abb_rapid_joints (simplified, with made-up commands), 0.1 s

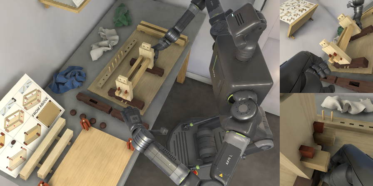R joints 59 92 -94 126 29 -29 114, 359 -336 29, 14 55 -82, 83 -51 -20, 0, tips 14 40 124, 17 50 125, 6 44 65, -10 42 58, -22 41 53. L joints 63 58 -60 106 112 -45 -50, 471 131 191, 23 -38 -90, -18 89 -42, 26, tips 15 -27 125, 21 -68 126, 4 -67 125, -12 -68 121, -27 -70 109. Torso joints 291. Base. Camera 412 679 1223, 2 -55 -83, -100 2 -3
T_ROB_R: MoveAbsJ [58.6,91.9,-94.1,125.6,29.1,-29.0,114.5], v10, fine, tool0;
T_ROB_R: g_MoveTo 0.0;
T_ROB_R: Set_thumb [14.0,40.1,124.4];
T_ROB_R: Set_index [16.7,50.4,125.3];
T_ROB_R: Set_middle [6.3,44.1,65.3];
T_ROB_R: Set_ring [-10.0,42.5,57.9];
T_ROB_R: Set_little [-21.7,41.4,52.5];
T_ROB_L: MoveAbsJ [62.6,58.1,-59.8,106.3,112.3,-44.8,-49.8], v10, fine, tool0;
T_ROB_L: g_MoveTo 25.9;
T_ROB_L: Set_thumb [14.9,-26.6,124.5];
T_ROB_L: Set_index [21.4,-67.5,125.6];
T_ROB_L: Set_middle [3.9,-67.3,125.3];
T_ROB_L: Set_ring [-12.2,-67.6,121.4];
T_ROB_L: Set_little [-27.1,-69.7,109.4];
Set_torso [291.1];
Set_base [0.0,0.0,0.0];

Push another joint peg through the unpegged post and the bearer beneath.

T_ROB_R: MoveAbsJ [58.4,92.0,-94.6,125.8,26.1,-28.7,117.1], v20, fine, tool0;
T_ROB_R: Set_thumb [15.6,45.2,123.0];
T_ROB_R: Set_index [17.3,47.0,124.3];
T_ROB_R: Set_middle [6.3,44.6,66.3];
T_ROB_R: Set_ring [-10.0,42.4,58.1];
T_ROB_R: Set_little [-21.5,41.4,52.7];
T_ROB_L: Set_thumb [14.8,-26.7,124.5];
T_ROB_L: Set_ring [-12.2,-67.1,121.4];
T_ROB_L: Set_little [-28.0,-69.2,109.5];
Set_base [-0.1,-0.1,0.0];
